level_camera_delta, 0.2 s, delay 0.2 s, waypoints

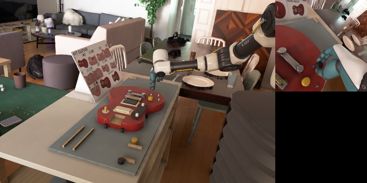R 127 494 1227, 0 100 0, 5 0 100, 18, tips 14 29 124, 24 61 126, 6 62 125, -10 43 56, -22 42 51. Base. Camera 604, 3 40 92, 100 -9 0

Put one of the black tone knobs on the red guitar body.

R498502502500500499485t501508498i499495499m500495498r500500500l501499500 B501499501
